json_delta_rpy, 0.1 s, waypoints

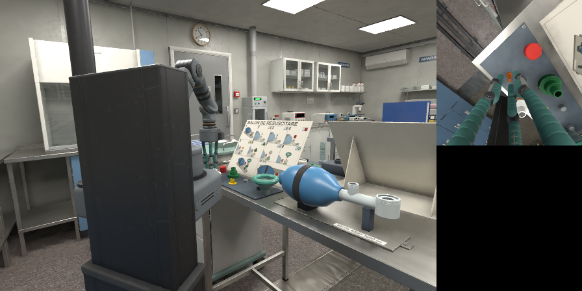R 546 145 923, 0 0 -100, 86 -51 0, 28. Base. Camera -453 -357 1199, 90 41 -15, 41 -91 -4

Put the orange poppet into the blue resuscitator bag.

{"arm": {"position": {"x": -0.3, "y": 0.0, "z": -2.3}, "rotation": {"roll": 0.3, "pitch": 0.1, "yaw": 0.1}}, "base": {"forward": -0.2, "left": 0.7, "turn_left": 0.0}}
